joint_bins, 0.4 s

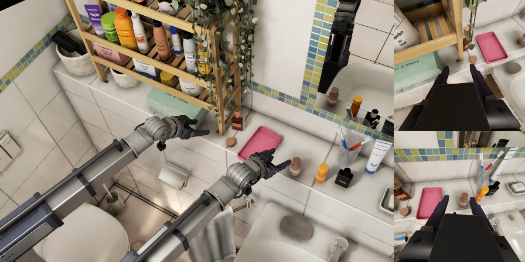R joints 15 93 112 1 -37 -1, 823 -369 169, 78 -19 -60, -24 -97 0, 53. L joints -17 100 138 -1 -46 1, 818 -68 140, 67 -20 -72, -29 -96 0, 52. Torso joints 959. Camera 153 -597 1393, 43 35 -83, 52 -85 -9

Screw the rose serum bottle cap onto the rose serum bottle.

132 127 126 128 144 129 168 117 127 126 129 161 125 166 128
